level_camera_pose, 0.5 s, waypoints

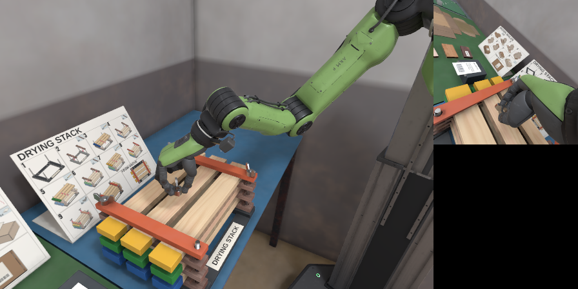R -81 390 475, -2 100 1, -100 -2 -3, 15, tips 15 31 125, 23 60 126, 6 62 125, -11 43 56. Base. Camera 609, 1 50 87, 100 -3 0
R480598369498600501400498497015t500500500i500500500m500500500r500500500 B500500500

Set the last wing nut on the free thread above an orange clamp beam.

R480598369498600501400498497000t501511497i499493498m500495498 B477498601
